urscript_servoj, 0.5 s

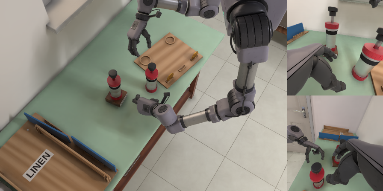R joints -2 4 107 -135 86 154, 374 -50 260, -27 35 -90, 77 64 2, 59, tips 15 10 124, 24 84 126, 5 84 125, -11 40 66, -27 37 59. L joints -13 9 74 -106 46 139, 355 115 81, -13 -64 -76, -98 20 0, 75, tips 15 -2 124, 25 -92 125, 5 -92 125, -11 -40 66, -27 -37 59. Torso joints 659. Base. Camera 376 876 1419, 0 -51 -86, -100 1 -1
servoj([-0.0299, 0.0637, 1.8598, -2.3565, 1.4985, 2.6898]) # right
rq_move(98) # right
set_thumb([0.015, 0.010, 0.124]) # right
set_index([0.024, 0.084, 0.126]) # right
set_middle([0.005, 0.084, 0.125]) # right
set_ring([-0.011, 0.040, 0.066]) # right
set_little([-0.027, 0.037, 0.059]) # right
servoj([-0.2218, 0.1605, 1.2937, -1.8484, 0.8084, 2.4308]) # left
rq_move(55) # left
set_thumb([0.015, -0.002, 0.124]) # left
set_index([0.025, -0.092, 0.125]) # left
set_middle([0.005, -0.092, 0.125]) # left
set_ring([-0.011, -0.040, 0.066]) # left
set_little([-0.027, -0.037, 0.059]) # left
set_torso([0.659])
set_base([0.000, 0.000, 0.0000])

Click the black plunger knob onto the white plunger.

halt
